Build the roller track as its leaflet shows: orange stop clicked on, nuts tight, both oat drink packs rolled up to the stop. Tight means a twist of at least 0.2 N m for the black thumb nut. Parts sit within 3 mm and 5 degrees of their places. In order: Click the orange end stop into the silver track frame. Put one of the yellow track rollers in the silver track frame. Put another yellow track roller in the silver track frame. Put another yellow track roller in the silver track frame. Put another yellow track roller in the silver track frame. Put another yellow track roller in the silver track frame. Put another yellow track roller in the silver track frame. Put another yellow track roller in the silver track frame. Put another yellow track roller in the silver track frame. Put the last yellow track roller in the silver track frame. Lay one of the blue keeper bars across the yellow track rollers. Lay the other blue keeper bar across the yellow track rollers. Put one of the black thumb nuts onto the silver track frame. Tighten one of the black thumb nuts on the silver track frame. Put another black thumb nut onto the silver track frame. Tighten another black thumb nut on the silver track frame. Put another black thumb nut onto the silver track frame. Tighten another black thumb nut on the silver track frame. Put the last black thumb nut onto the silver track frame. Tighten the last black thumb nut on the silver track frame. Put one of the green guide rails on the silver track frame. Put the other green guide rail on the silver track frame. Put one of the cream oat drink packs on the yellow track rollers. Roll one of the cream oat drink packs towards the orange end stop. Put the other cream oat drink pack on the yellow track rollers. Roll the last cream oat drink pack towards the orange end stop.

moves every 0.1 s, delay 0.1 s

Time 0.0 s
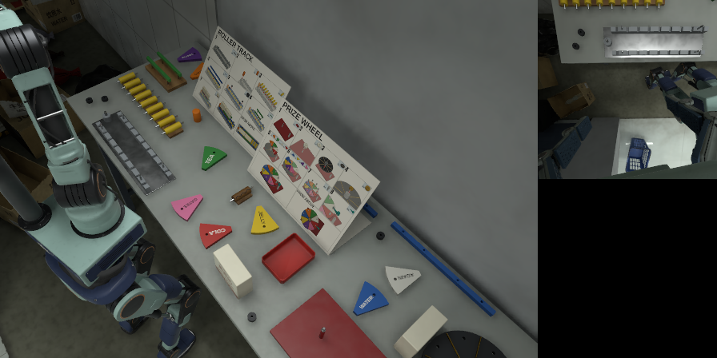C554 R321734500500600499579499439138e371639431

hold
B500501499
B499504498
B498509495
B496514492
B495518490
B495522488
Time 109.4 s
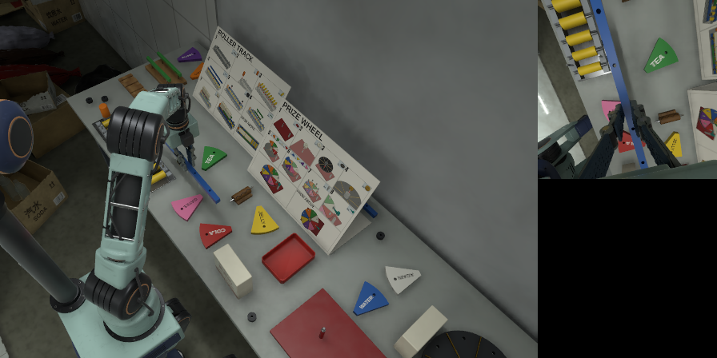C554 R432767463500600500580500560015e430650389

B492535500
B492535500
B492532500
B492531500
B492529500
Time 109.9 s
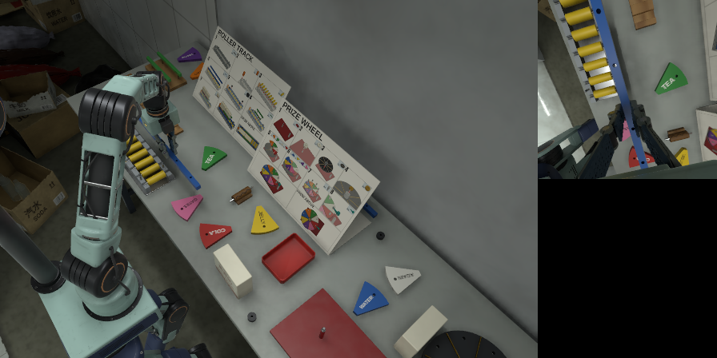C554 R417767475500600500580500560015e415650400

B493528500
B494525500
B494523500
B494521500
B495519500
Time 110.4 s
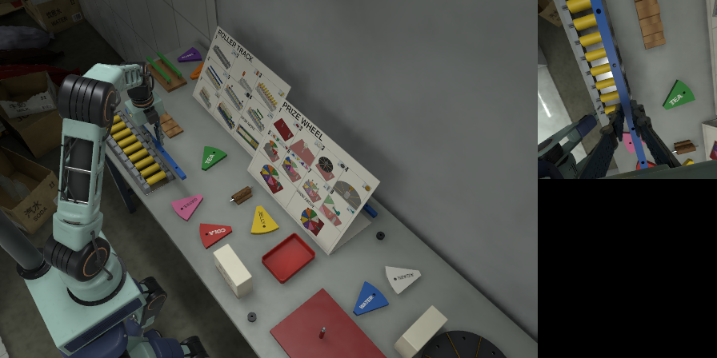C554 R406767484500600500580500560015e405650409

B496517500
B497514500
B497511500
B497509500
B498507500
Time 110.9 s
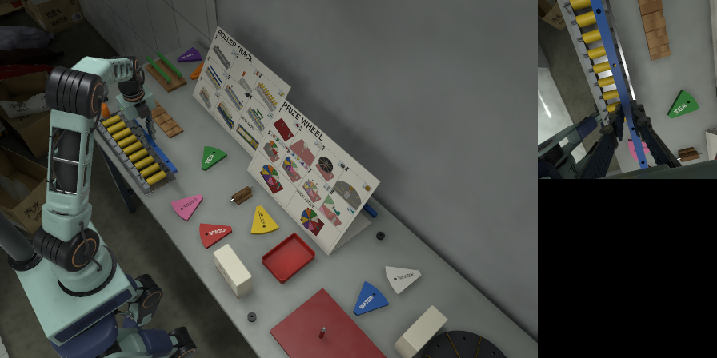C554 R399767489500600500580500560015e399650414

B499505500
hold
hold
hold
R495507508
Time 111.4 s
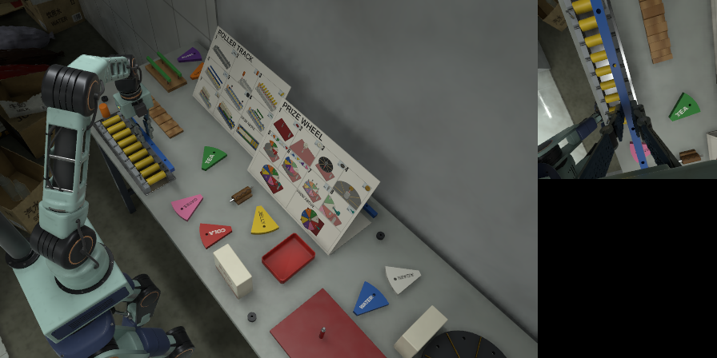C554 R398767490500600500580500560015e398650414

R489515518
R484523528
R482526532
R485524525
R490520516
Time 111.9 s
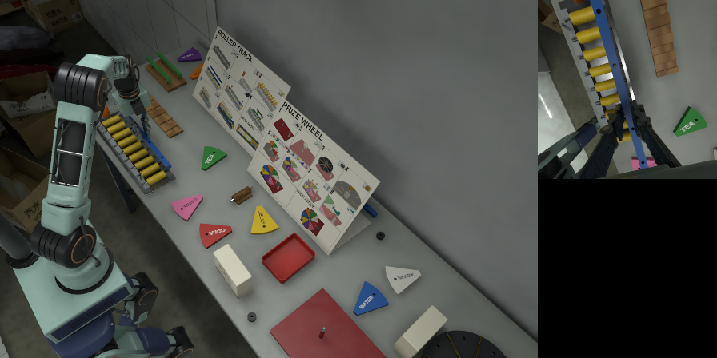C554 R391777502500600499580500560015e397661429

R495511507
hold
hold
hold
R500503499
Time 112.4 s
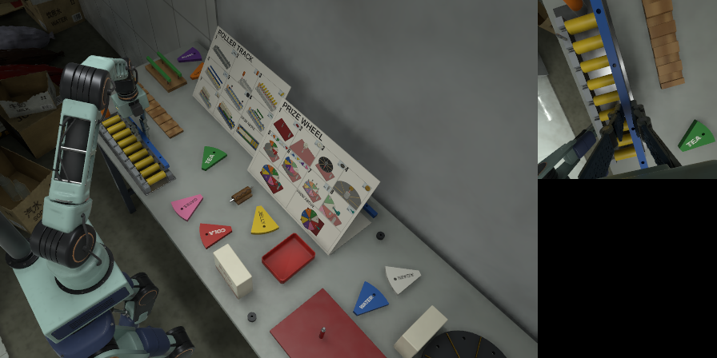C554 R389781505500600500580500560015e397662431

R501506499501499500500
R501508499501499501500
R501507499
R501505499
R500502499
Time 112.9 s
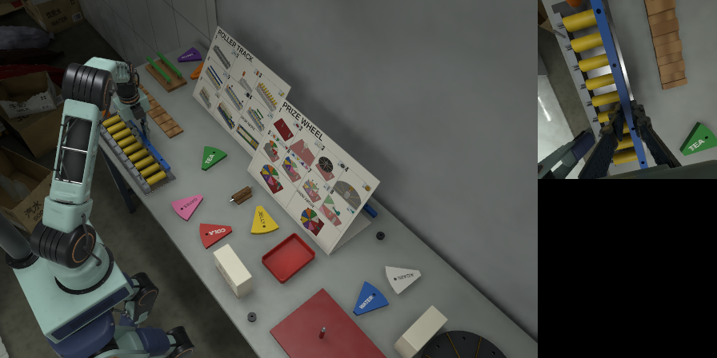C554 R389785504499600501579500561015e398663432

hold
hold
R500505500
R500510500
R500512500
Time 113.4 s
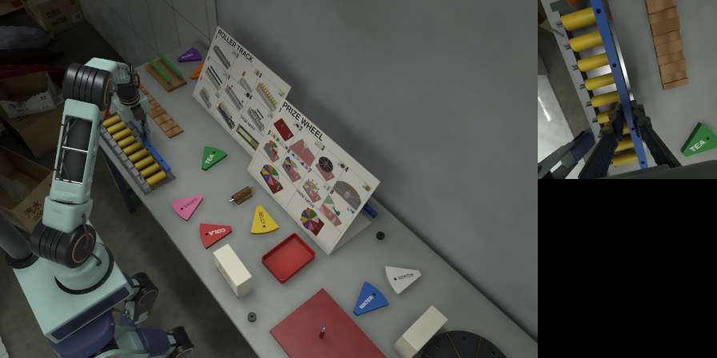C554 R389786504499600501579500561015e398664433

R500511500
R500506500
R500502500
hold
hold
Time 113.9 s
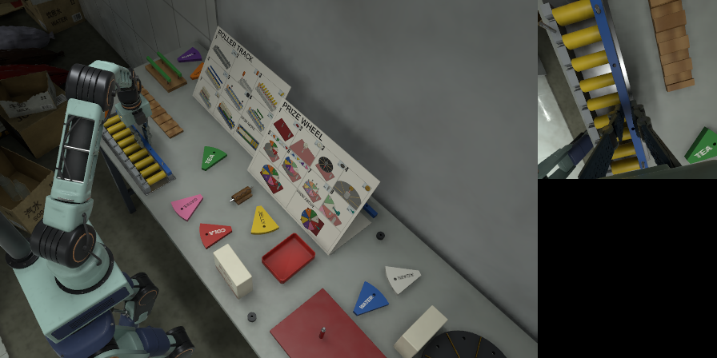C554 R389790504500600501579500561015e398666434

R500500500500500500510
R500500500500500500509
hold
hold
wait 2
R500498500
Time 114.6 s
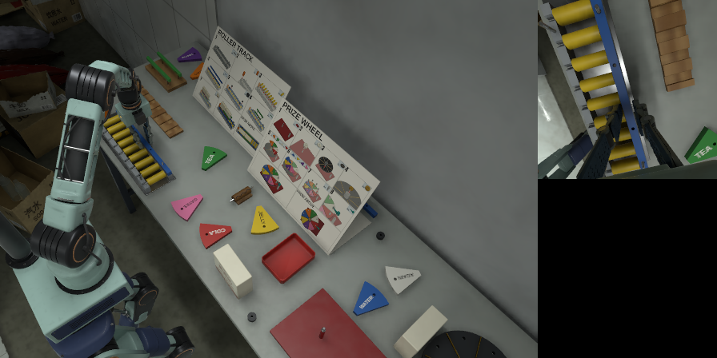C554 R389790504500600501579500561024e398666434

R500491500e500491500
R500483500e500482500
R500477500e500477499
R500474500e500476498
R500475500e500477498
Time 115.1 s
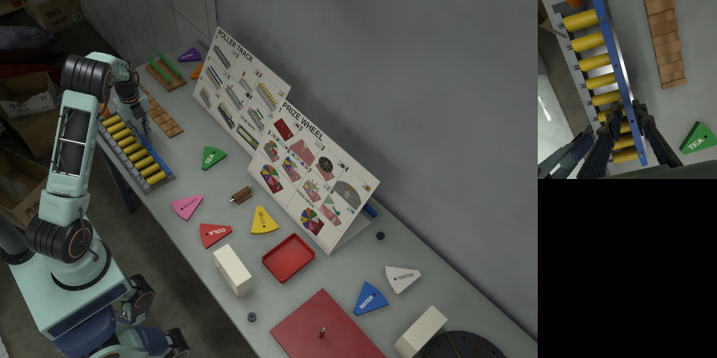C554 R389781504500600501579500561024e398657433

R500478500e500478499
R500482500e500480501
R500489500e500485503
hold
R500500500
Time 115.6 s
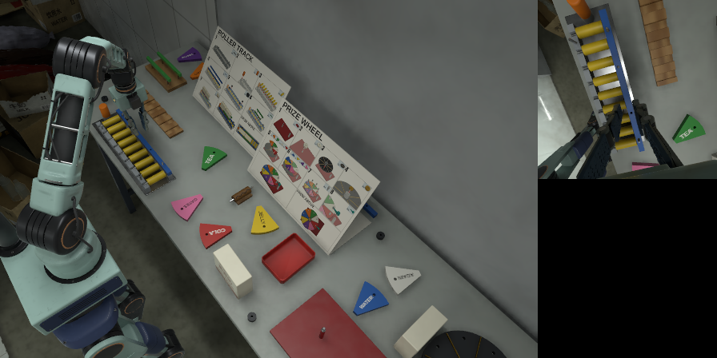C554 R389773504500600501579500561024e398648434

hold
hold
hold
B501499500
B506494500
B514487500
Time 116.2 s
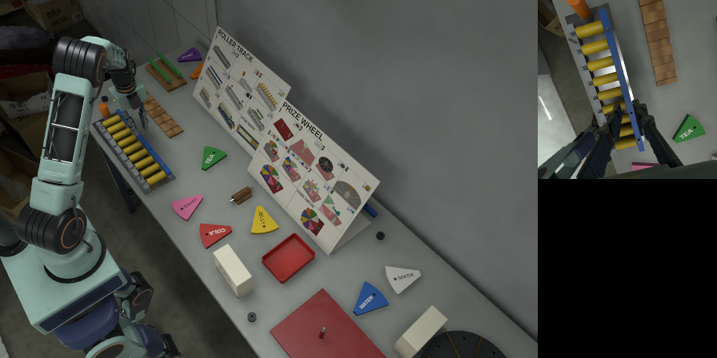C554 R390773504500600501579500561024e399648434

B522480500
B528475500
B532470500
B534467500
B535466500
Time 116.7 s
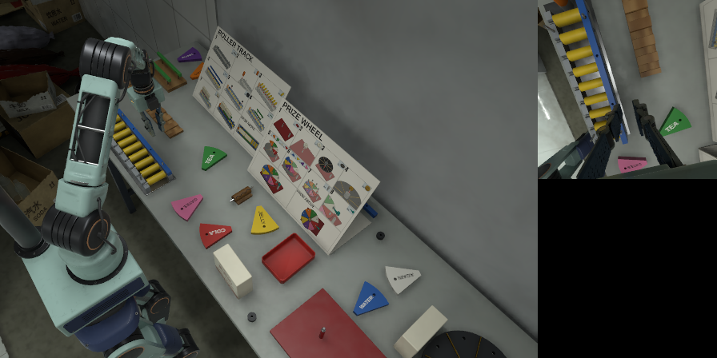C554 R409773502500600501579500561024e420648432

B535467500
B534469499
B529473499
B523478500
B517485500
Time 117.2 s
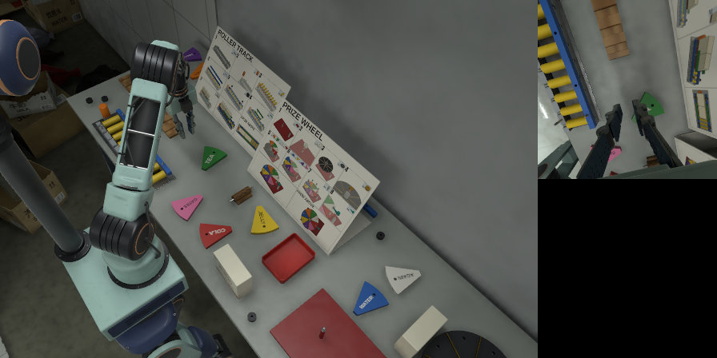C554 R433773500499600501579500561024e443648429

B510491500
hold
hold
hold
hold
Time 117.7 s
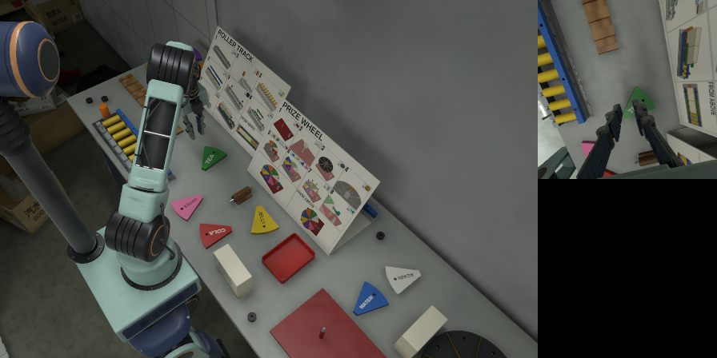C554 R437773499500600501579500561024e446648429

hold
hold
R511493495500500500503
R523485489500500500503
R537475483
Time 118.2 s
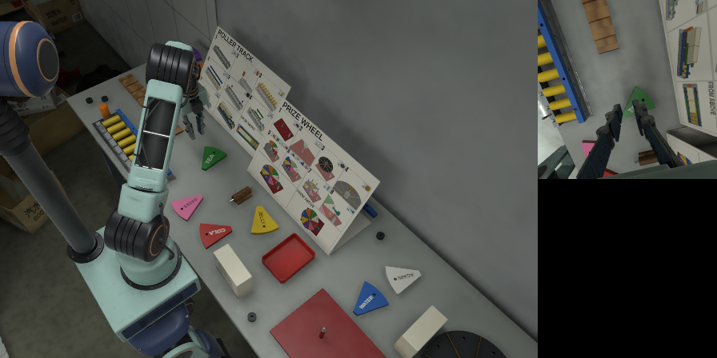C554 R441771498500600501579500561027e448646426

R545469479
R550467478
R552466476499500500500
R551466476
R551466477
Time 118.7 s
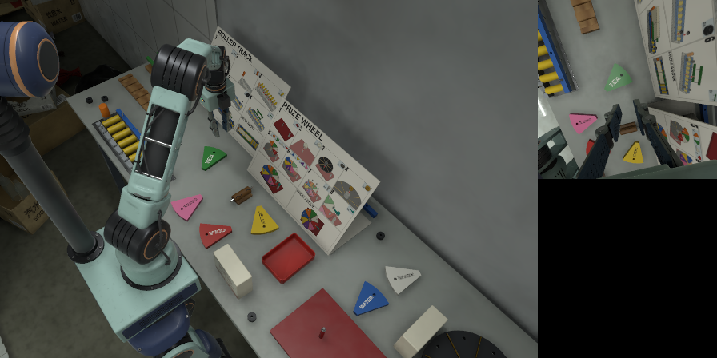C554 R466753486499600501579500561027e456636409

R551466477499500499500
R553465476
R551466477
R553468478
R554474481
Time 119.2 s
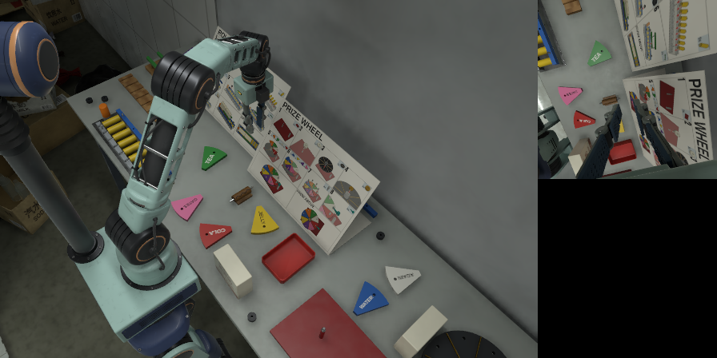C554 R494734473500600501579499561027e460631397

R554481485499500500500
R553488490
R551494494
R548499497
R549503499
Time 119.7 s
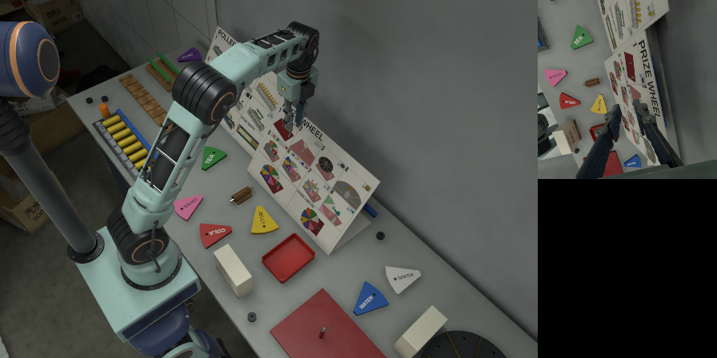C554 R523727466500600500579500561027e472639398

R548505500
R549506501
R549506501
R547506501
R542505501
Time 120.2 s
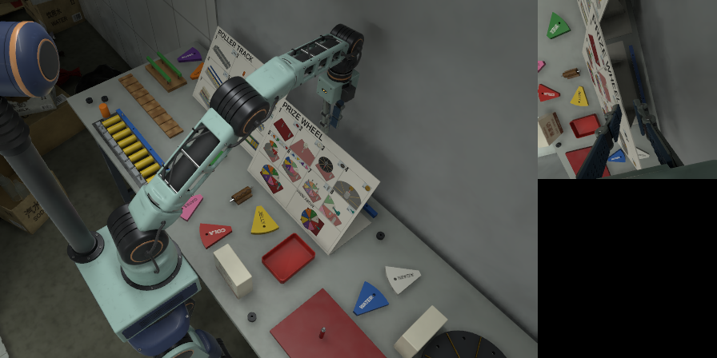C554 R549729466499600500579500561027e487657405

R532504502
R517502502
hold
hold
R500499500
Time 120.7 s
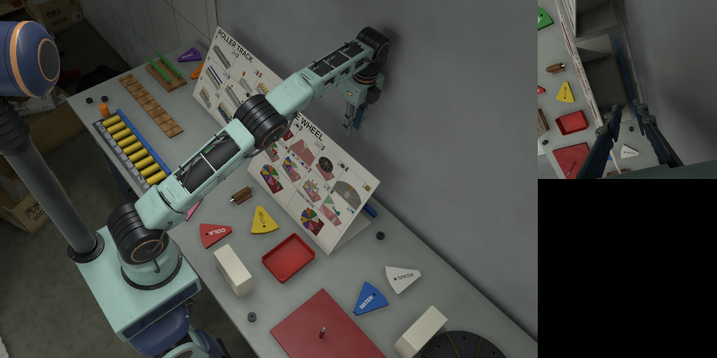C554 R560731466500600500579500561027e492667409

R501503500
R501514501
R502528501
R503538501
R503544501500501500500
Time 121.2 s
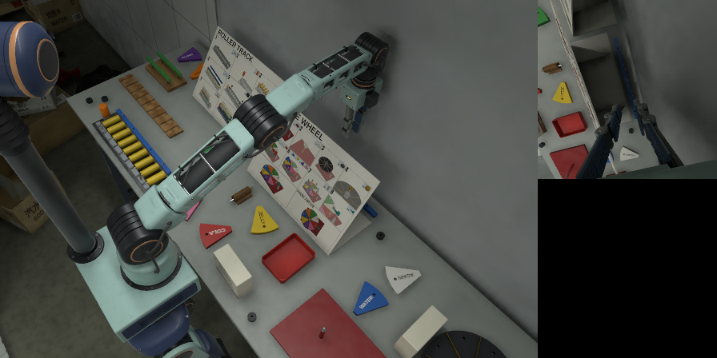C554 R561739466500600500579500561027e494668409

R502544502
R501543501
R501541501
R500541500
R500541500
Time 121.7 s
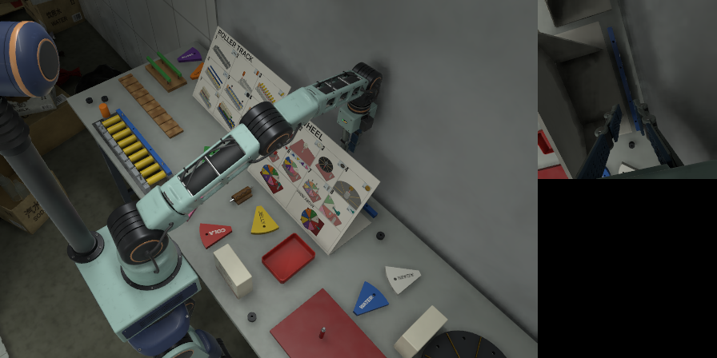C554 R561763467500600500580500560027e497675410

R500541500
R500542500
R500541501
R500536501
R500530500
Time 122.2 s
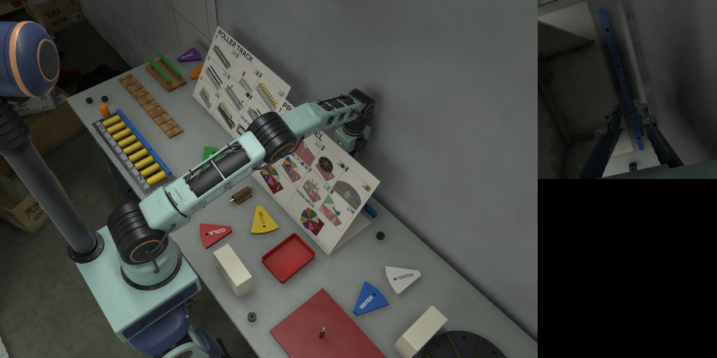C554 R561785467500600500580500560027e499685412

R501517500
hold
hold
hold
R499508499
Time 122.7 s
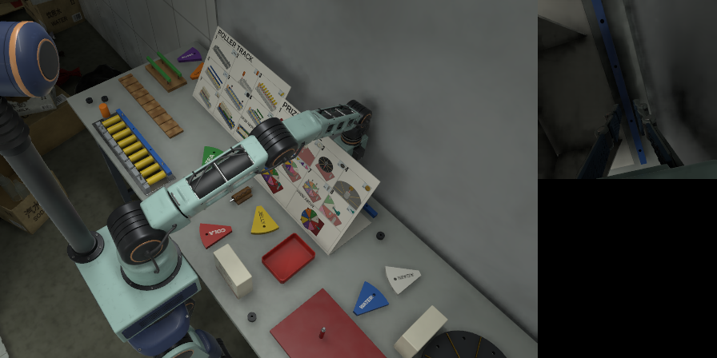C554 R561791467500600500580500560027e500688412

R499516498
R499519499
R501515500
R500508500
hold
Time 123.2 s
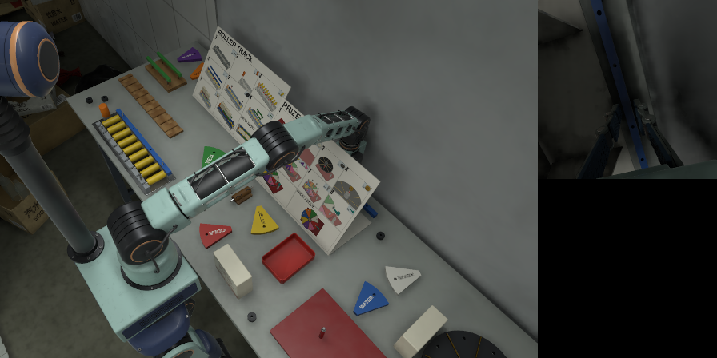C554 R561798466500600500580500560027e501692413

R500500500
hold
R500500500500500500473
hold
hold
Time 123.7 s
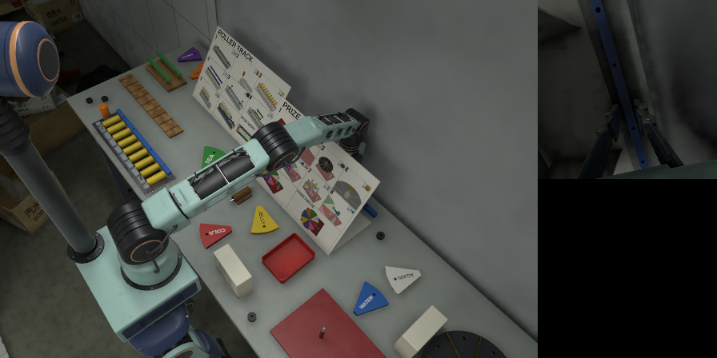C554 R561799466500600500580500560020e501692413

hold
hold
hold
hold
hold
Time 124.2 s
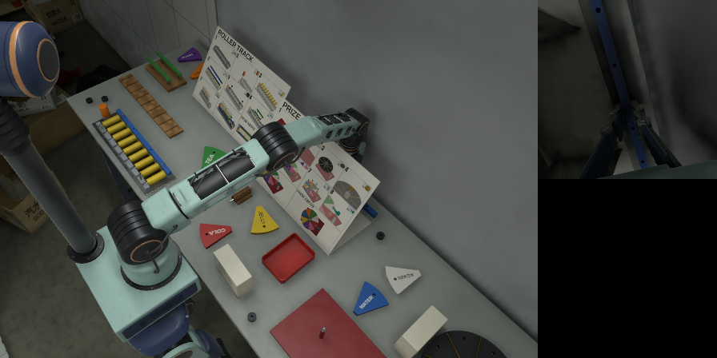C554 R561799466500600500580500560015e501692413

R500486500
R500471500
R500459500
R499456500
R500454500
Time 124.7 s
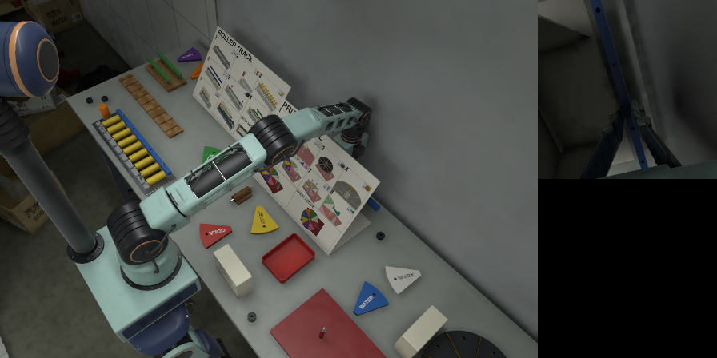C554 R561783466501600500580499560015e499682411

R500454500
R500454500
R499455500
R498454500
R498454499
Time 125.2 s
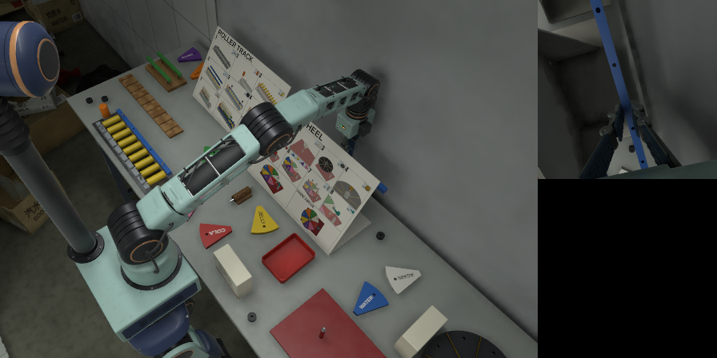C554 R561758466500600500580499560015e495671409

R497451498
R496450497
R496451497
R494452496
R484460492
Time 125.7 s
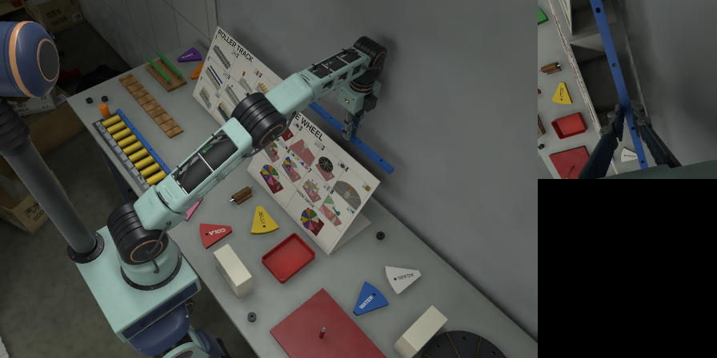C554 R559732465500600500580499560015e491663407

R472472488500501500500
R460486483
R450494480
R444500480499500501500
R439504484
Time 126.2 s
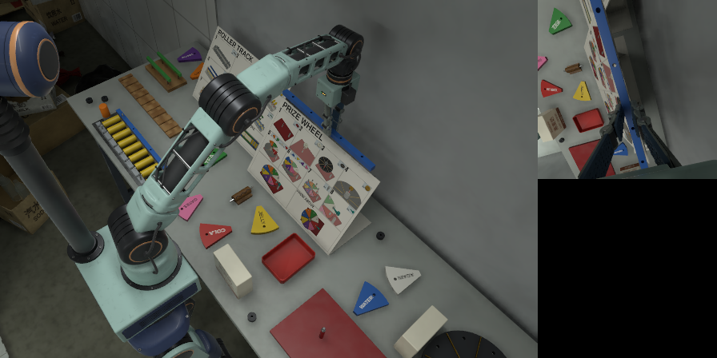C554 R537724457501600501580499560015e474639394

R436510492
R434514501
R435518509
R436522513
R436523515
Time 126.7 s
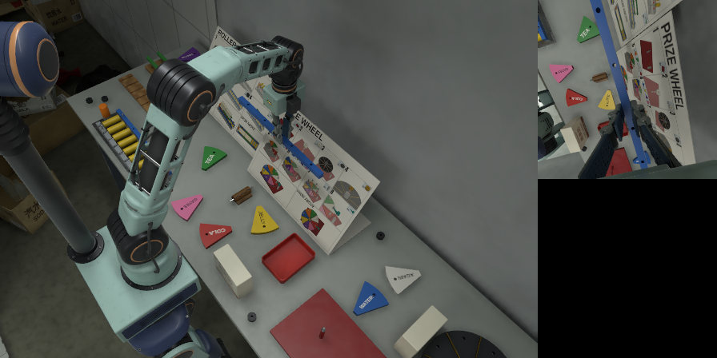C554 R502732458501600500580500559015e457628390

R436522516
R438521515
R437522516
R437522516
R437522515501499501500
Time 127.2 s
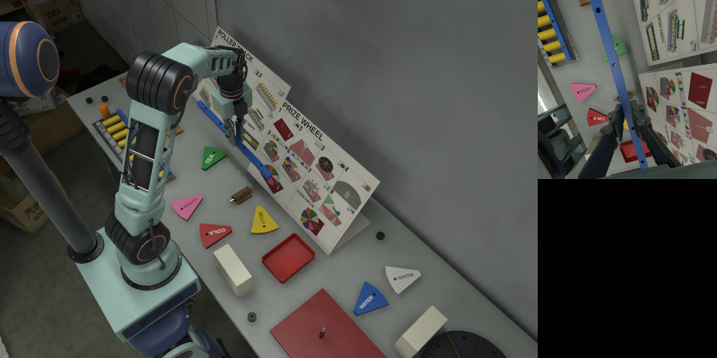C554 R467744467501600499580500559015e448627395

R438521515
R438521515
R437522516
R438521516
R437521516
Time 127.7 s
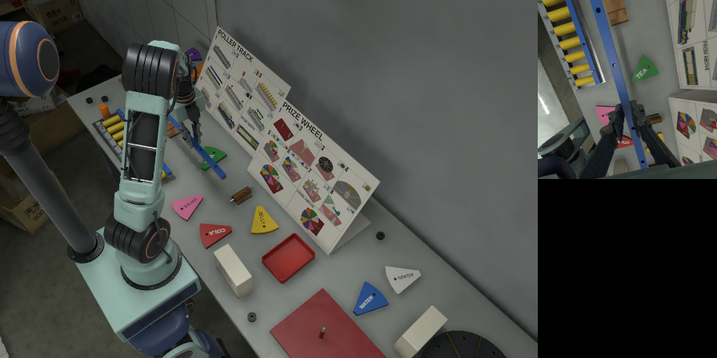C554 R433756476501600499580500560015e442631407

R436521516
R437521516
R438521516
R437522516
R436522516
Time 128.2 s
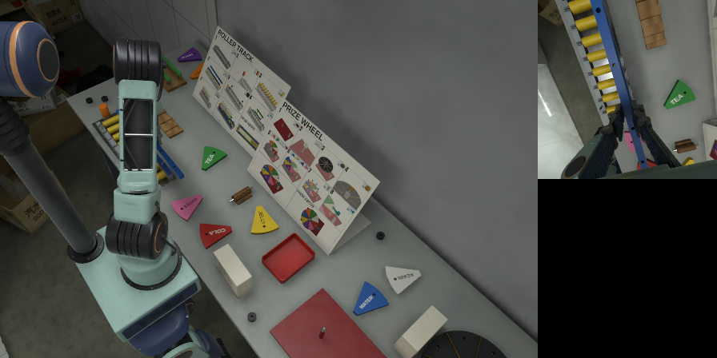C554 R399768484501600499580500560015e429641425

R439521515
R443519514501499501500
R458520511
R475520507
R491513503
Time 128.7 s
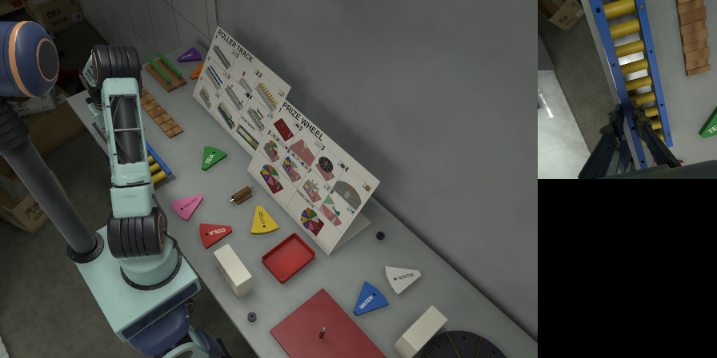C554 R373780491501600499580500561015e414654436

R498504501
R500500500
hold
hold
R501502500
R500506500
